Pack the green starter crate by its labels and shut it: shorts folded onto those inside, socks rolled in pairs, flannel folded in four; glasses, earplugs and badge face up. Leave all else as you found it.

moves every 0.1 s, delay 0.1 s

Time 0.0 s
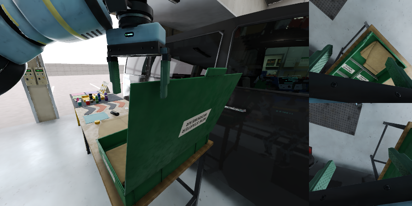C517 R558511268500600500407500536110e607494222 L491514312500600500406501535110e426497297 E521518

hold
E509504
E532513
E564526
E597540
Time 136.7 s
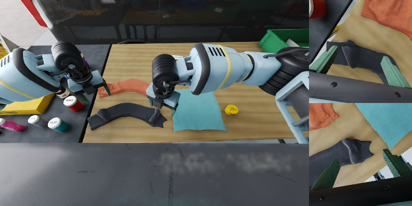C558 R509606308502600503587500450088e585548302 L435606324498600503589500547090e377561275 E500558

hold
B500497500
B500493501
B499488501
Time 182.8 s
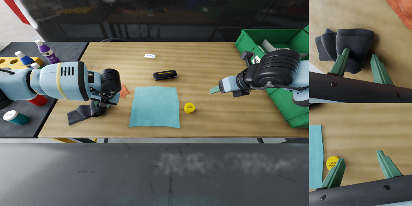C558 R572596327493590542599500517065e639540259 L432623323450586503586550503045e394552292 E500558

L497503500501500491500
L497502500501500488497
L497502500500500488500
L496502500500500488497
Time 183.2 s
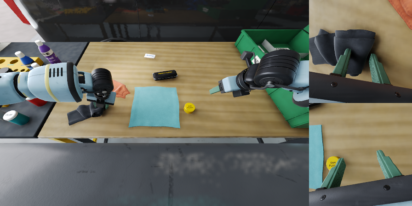C558 R572596327493590542599500517065e639540259 L431624323462592504593538503039e388552288 E500558

L497502500500500488500
L497502500500500489497
L497502500500500489500
L497503500501500488497
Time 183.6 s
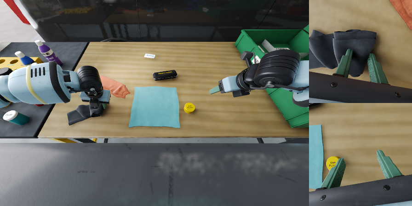C558 R572596327493590542599500517065e639540259 L430625323478598504598522503033e380552282 E500558

L496503500501500489500
L497503499500500493497
hold
L499504500499500500497
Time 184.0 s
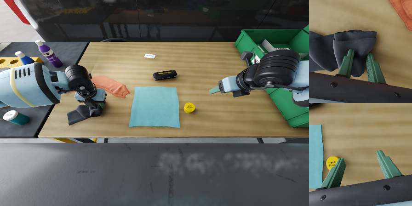C558 R572596327493590542599500517065e639540259 L429625323491599506600509503027e375552276 E500558

hold
L500504499500500500497
L499503499500500499500
L498500499500499493497
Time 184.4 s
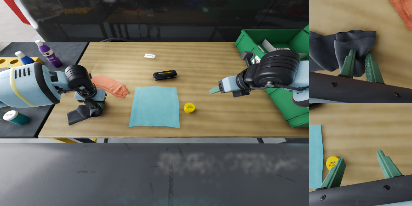C558 R572596327493590542599500517065e639540259 L428625323491599506600509503022e375552276 E500558

L497497499500498488500
L497494498500498485497
L497493498500498485500
L497492498501498485497e486494479
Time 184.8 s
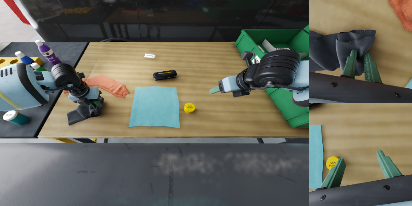C558 R572596327493590542599500517065e639540259 L427622323508599506599492506016e370551269 E500558

L496491498501497485500
L493491498501496485497
L491493497502494485500
L490494496502494486497
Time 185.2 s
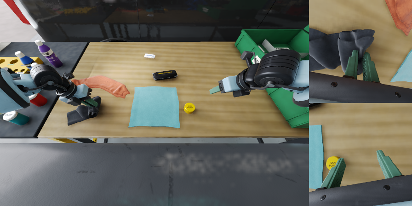C558 R572596327493590542599500517065e639540259 L425618322530595509595469511011e364549259 E500558

L490494496502494486500
L489494497502493486500
L488495497502493486500
L486499496503492488500
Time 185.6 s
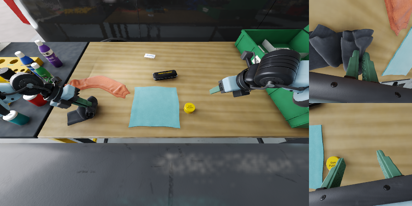C558 R572596327493590542599500517065e639540259 L420616320548586516585450518009e359548248 E500558

L484505495503490490500
L483507494503489491500
L483508495503489491500
L486510495503491490500
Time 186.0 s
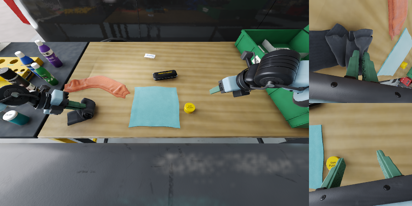C558 R572596327493590542599500517065e639540259 L413617318557577528572437527009e356546238 E500558

L489512496503493491496
L492509498500496499500
L496504499496499508507
L498500499494500512500
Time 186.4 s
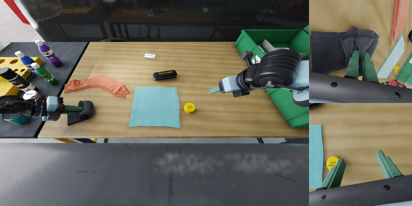C558 R573596327493590542599500517065e639540259 L408621316559573534566432532009e356545233 E500558

L498500499494500513513
L497501499494500514500
L496502499493500514506
L496502499493500514500
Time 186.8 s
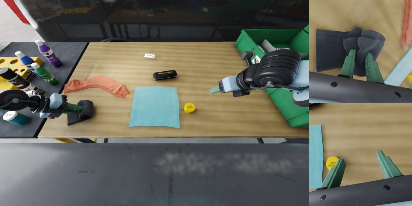C558 R572596327493590542599500517065e639540259 L407622316543586527578450538027e356546235 E500558

L496502499494500514505
L495502498494500514500
L496500498493500514500
L498492500494500513500
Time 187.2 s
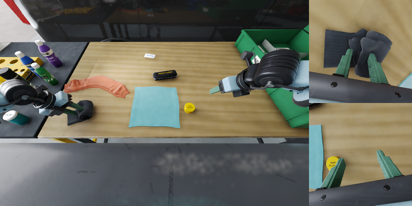C558 R572596327493590542599500517065e639540259 L406622315524596518586471542033e357547241 E500558

L501483501495500511500
L501479501495500510500e504495515
L503480501494500511503
L509486504493500513500
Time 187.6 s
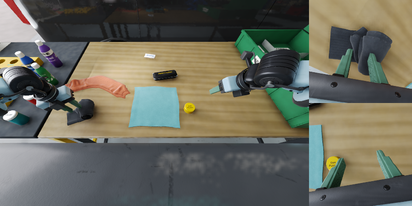C558 R572596327493590542599500517065e639540259 L406615315507599510589489544033e359547247 E500558

L515493507492500515500
L518495509492500517500
L518494509492500517500
L518494509492500516500
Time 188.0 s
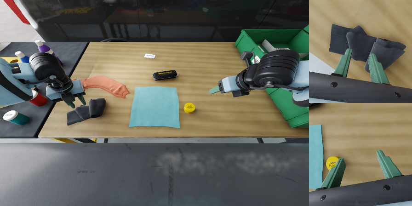C558 R572596327493590542599500517065e639540259 L412611318484599498589515544036e366548263 E500558

L516494508493501515500
L510496505496501510500
hold
L500500500
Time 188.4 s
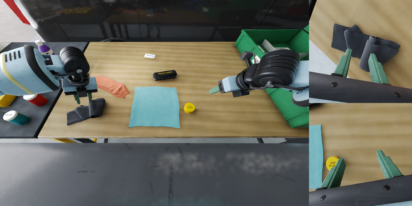C558 R572596327493590542599500517065e639540259 L417609321467594490584534541036e377549278 E500558

hold
hold
hold
L507504500500506500503
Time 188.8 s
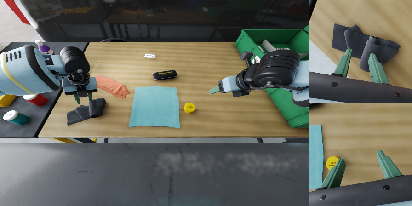C558 R572596327493590542599500517065e639540259 L418609321467594490585534541036e377549279 E500558

L514507501500512500504
L518508501499515500500
L517508501500515500500e509500509
L518508501500515500500
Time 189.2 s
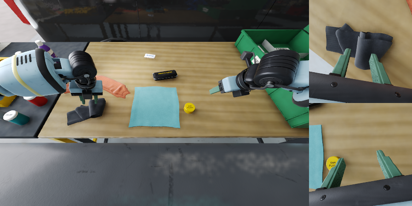C558 R572596327493590542599500517065e639540259 L424612322466594496590534525040e379550281 E500558

L517507502500515500504
L518508502500515500500
L516509501500513500500
L508513500500508499500
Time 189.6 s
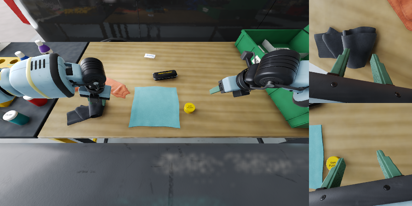C558 R572596327493590542599500517065e639540259 L431615322465594504594535504044e384550285 E500558

L500518500
L496520500
L496518500
L497512500
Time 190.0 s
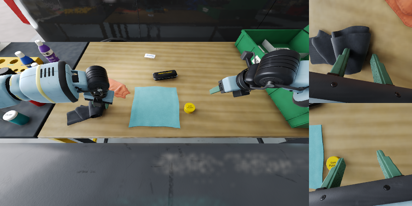C558 R572596327493590542599500517065e639540259 L432623322466594505594534500044e385554285 E500558

hold
hold
hold
L499501500500500498497
L497501500500500495500
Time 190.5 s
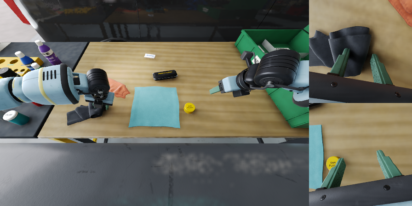C558 R572596327493590542599500517065e639540259 L431625322466594505594534500043e384555285 E500558

L496502500500500493497
L496503500500500493500
L496503500500500493497
L496503500500500494500
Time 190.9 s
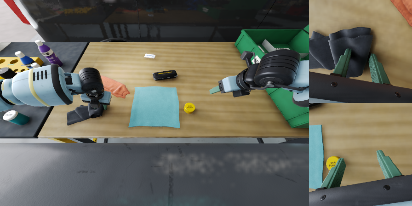C558 R572596327493590542599500517065e639540259 L430625323475597505597525500035e380555281 E500558

L496504500500500494497
L496504500500500493500
L496505500500500493497
L495506500500500494500
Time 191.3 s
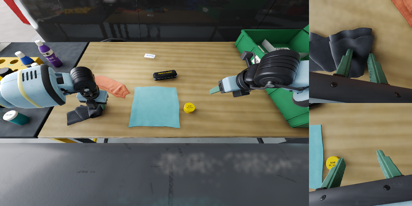C558 R572596327493590542599500517065e639540259 L428625323484599506599516500029e376555277 E500558

L496506500499500496497
hold
L498506499500500499497
hold
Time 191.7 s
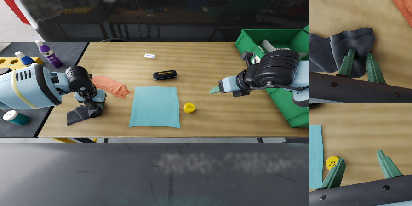C558 R572596327493590542599500517065e639540259 L427625323489599506599511500023e374554275 E500558

L499507500500500499497
hold
L500507499499501499497
hold
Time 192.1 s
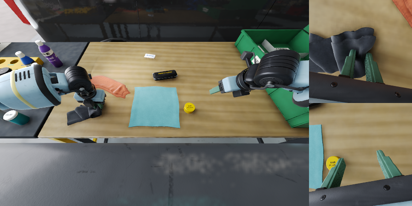C558 R572596327493590542599500517065e639540259 L427625323489599506599511500018e374554275 E500558

L500506499500500499497
hold
L501507500499500499497
hold
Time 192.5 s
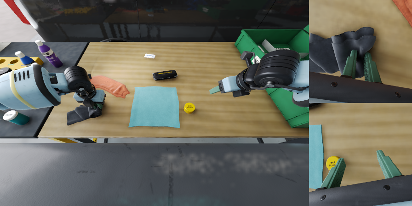C558 R572596327493590542599500517065e639540259 L427625323489599506599511500014e374554274 E500558

L501506499500500499497
hold
L500507499499500499497
hold
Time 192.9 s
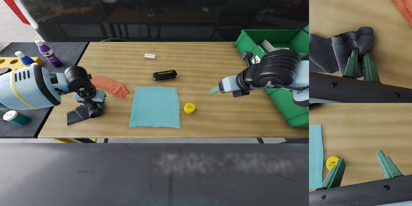C558 R572596327493590542599500517065e639540259 L427625323489599506599511500010e374554274 E500558

L500506499500500500497
hold
hold
L499502499499499492500
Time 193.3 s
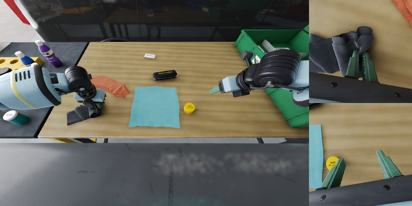C558 R572596327493590542599500517065e639540259 L427625323489599506599511500008e374554275 E500558

L497497498499499486500
L496494498500498484500
L496492499500498484500
L496490500500498484500
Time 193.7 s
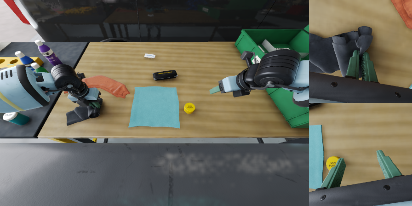C558 R572596327493590542599500517065e639540259 L426623322507600506600493503007e369553268 E500558

L496489500500497484500e487493479
L494490498501495485500e487492477
L491492497502494485500
L489494496502493485500
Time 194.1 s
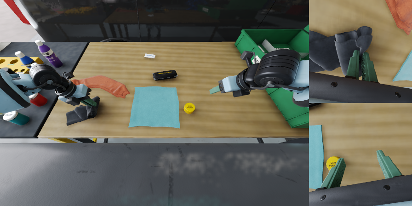C558 R572596327493590542599500517065e639540259 L424618322529595508595470508007e364551259 E500558

L489495496502493486500
L490494496502493486500
L489495496502492485500
L486500494502491488500
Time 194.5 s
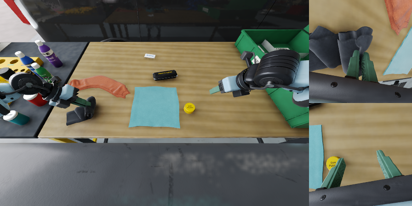C558 R572596327493590542599500517065e639540259 L419616320548586516585450516007e359549247 E500558

L483505493502490490500
L483507493502488491500
L483508493503488491500
L486510494504491490500
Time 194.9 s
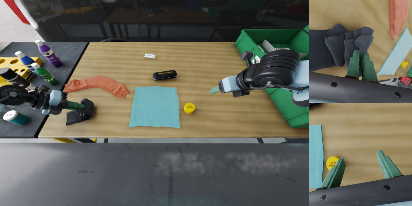C558 R572596327493590542599500517065e639540259 L412618317557577528572437527007e356547237 E500558

L488513496504493490500
L493509498502495494500
hold
hold
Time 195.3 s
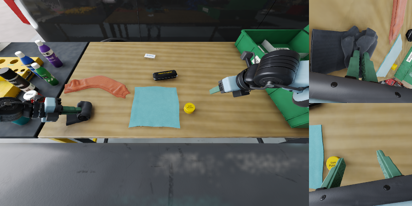C558 R573596327493590542599500517065e639540259 L407621316562569537562428531007e355545232 E500558

hold
L500501500
hold
L500501500500500501505
L499501499497500505500
L498500499495500510503
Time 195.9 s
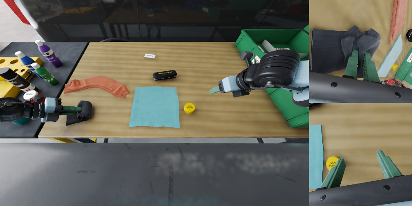C558 R572596327493590542599500517065e639540259 L407622316561570536563429531012e355545232 E500558

L498499500494500513500
L498500499494500513506
L497501499494500513500
L496502499493500514506
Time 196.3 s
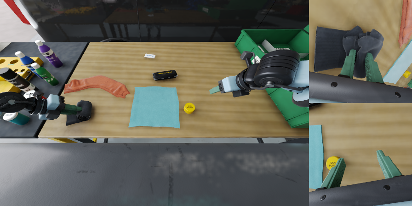C558 R572596327493590542599500517065e639540259 L406621315547583529575445536021e355545233 E500558

L496502499493500514500
L496502498493500514506
L496502498494500514500
L496500499494500514500
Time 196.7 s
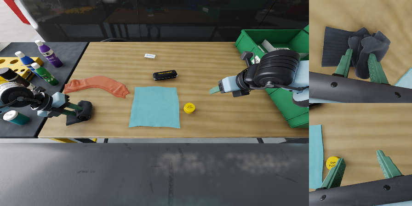C558 R572596327493590542599500517065e639540259 L405622314529594520584466541033e356547238 E500558

L498492500494500512500
L500483501494500511500
L501480501495500511500
L503480501495500511503e506497520
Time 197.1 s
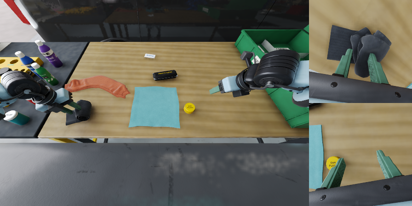C558 R572596327493590542599500517065e639540259 L404617315511599512589485543033e358548244 E500558

L509486504493500513500
L515492507492501515500
L518495509492501516500
L518494509492500517500
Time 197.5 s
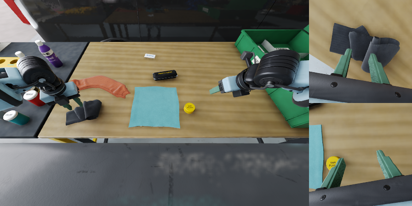C558 R572596327493590542599500517065e639540259 L409612317491600501590508543036e362548257 E500558

L518494508492500517500
L517494508493500515500
L510496505496500509500
L503499502
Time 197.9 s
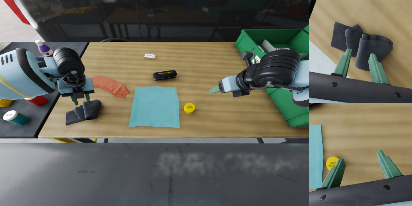C558 R572596327493590542599500517065e639540259 L416609320468594491585533541036e374551275 E500558

L500500500500500501500
hold
hold
L507504500500506500503
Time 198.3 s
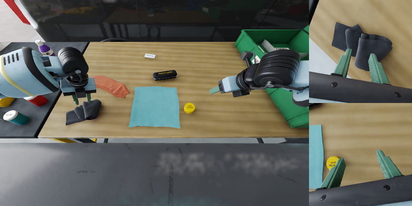C558 R572596327493590542599500517065e639540259 L416609320467594490584534541036e376551277 E500558

L514508499500513500506
L517509498500515499500
L517508499500515499504
L517509499500516500500
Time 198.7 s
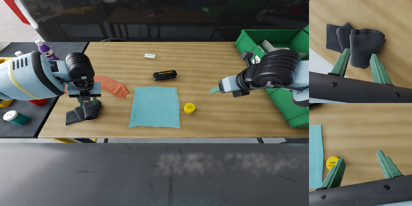C558 R572596327493590542599500517065e639540259 L422612320466594496591534525046e378552279 E500558

L515510499500515500500
L508515499500509500500
L499520499
L495523500
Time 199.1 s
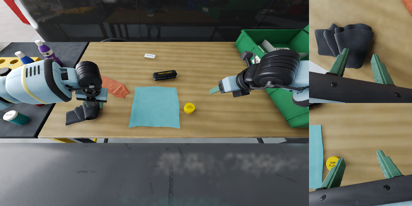C558 R572596327493590542599500517065e639540259 L427618320465594502593534509046e380555281 E500558

L495521500500500499497
L496513500500500497500
L496505499501500495497
L496501499501499494500
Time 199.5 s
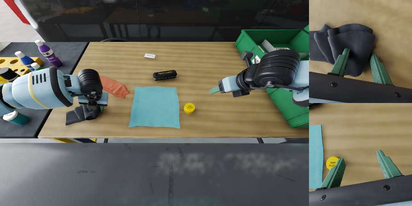C558 R572596327493590542599500517065e639540259 L425625320468595502594532509040e379558279 E500558

L496502499500500493497
L496502500500500493500
L496502500501500494497
L496502499501500494500e491495490
